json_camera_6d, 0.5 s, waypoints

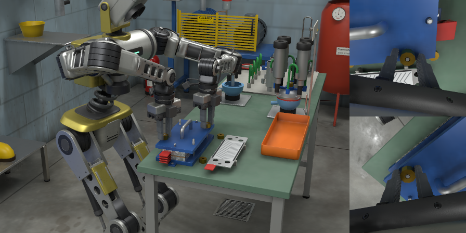R -35 62 1625, 0 93 37, 74 -25 63, 25. L 117 24 1720, 0 93 36, 64 -28 71, 33. Base. Camera 708, 0 -93 -36
{"right": {"position": [-0.035, 0.062, 1.625], "rotation": [-0.675, -0.271, 0.686, 0.737, -0.246, 0.629], "gripper": 0.025}, "left": {"position": [0.117, 0.024, 1.720], "rotation": [-0.764, -0.230, 0.602, 0.645, -0.278, 0.712], "gripper": 0.033}, "base": [0.000, 0.000, 0.000]}

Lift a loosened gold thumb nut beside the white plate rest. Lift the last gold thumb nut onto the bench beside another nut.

{"right": {"position": [-0.035, 0.063, 1.623], "rotation": [0.342, -0.343, 0.875, 0.940, 0.122, -0.319], "gripper": 0.040}, "left": {"position": [0.117, 0.025, 1.719], "rotation": [0.128, -0.359, 0.925, 0.992, 0.044, -0.121], "gripper": 0.033}, "base": [0.000, 0.000, 0.000]}
